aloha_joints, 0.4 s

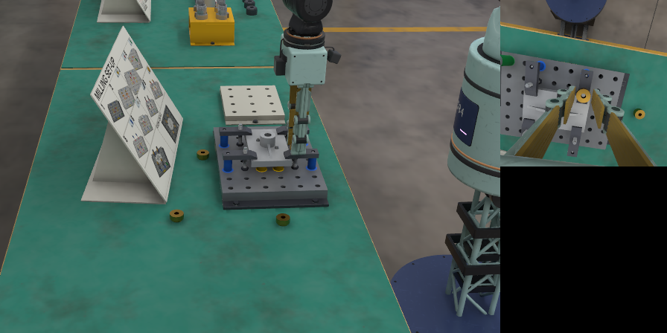R joints -15 40 127 1 12 -167, 606 160 99, 0 0 -100, -3 100 0, 38. Torso joints 221. Camera 902 1644 904, -11 -86 -50, -99 11 3
[-0.270, 0.703, 2.223, 0.011, 0.218, -2.918, 0.21, 0.221]

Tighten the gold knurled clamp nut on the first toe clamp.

[-0.270, 0.703, 2.223, 0.011, 0.218, -2.921, 0.00, 0.221]
